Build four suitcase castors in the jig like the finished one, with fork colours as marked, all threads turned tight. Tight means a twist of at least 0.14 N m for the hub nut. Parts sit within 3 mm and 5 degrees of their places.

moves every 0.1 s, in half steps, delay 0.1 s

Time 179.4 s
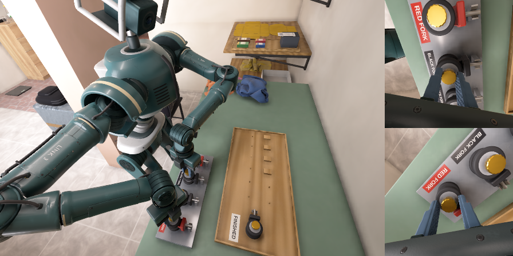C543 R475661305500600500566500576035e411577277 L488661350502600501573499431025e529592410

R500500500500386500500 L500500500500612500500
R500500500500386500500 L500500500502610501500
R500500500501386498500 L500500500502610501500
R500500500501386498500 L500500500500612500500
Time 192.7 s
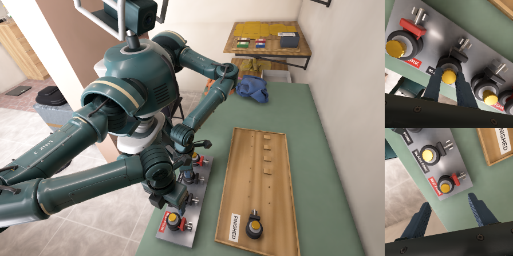C543 R478637305500600500588500453067e407575279 L488661350501600501488501401025e529589409

L503502499500606500500
L503502499500606500500
L500502500500606500500
L499502502500606500500
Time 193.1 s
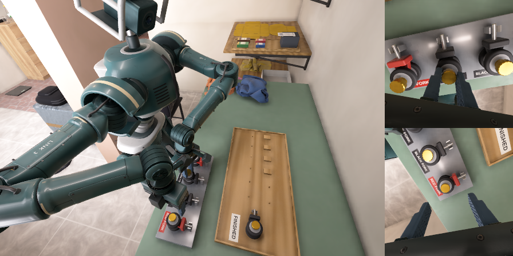C543 R478637305500600500588500453067e407575279 L488661349501600501430501429025e529588409

L499502502500606500500
L500502500500598500500
L500502500501582498500
L500500500501550498500
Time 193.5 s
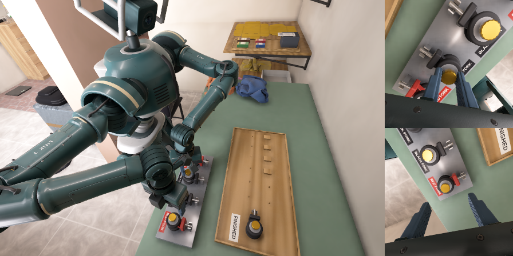C543 R478637305500600500588500453067e407575279 L488661350501600500400501492025e528587409

L500500500500520500500
hold
hold
L500500500500524500500
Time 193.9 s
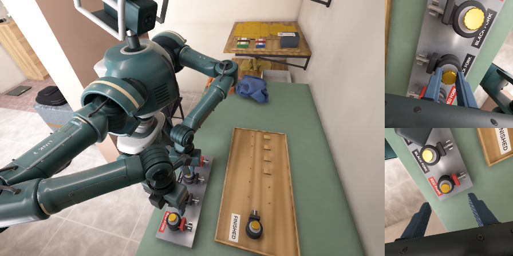C543 R478637305500600500588500453067e407575279 L488661350501600501401501514024e528586408

L500500500500542500500
L500500500500534500500
L500500500500516500500
hold
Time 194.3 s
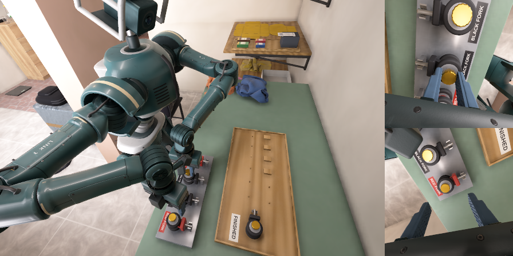C543 R478637305500600500588500453067e407575279 L488661350501600501405501532025e528586408

hold
L500500500500484500500
L500500500500468500500
L500500500500460500500
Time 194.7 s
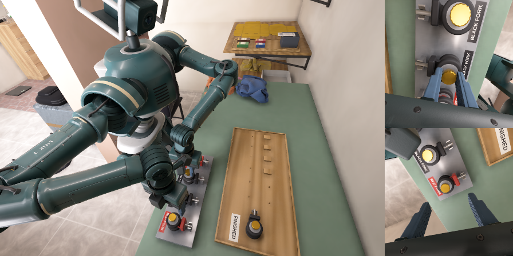C543 R478637305500600500588500453067e407575279 L488661350501600501405501530025e528586408

L500500500500464500510
L500500500500476500500
hold
hold
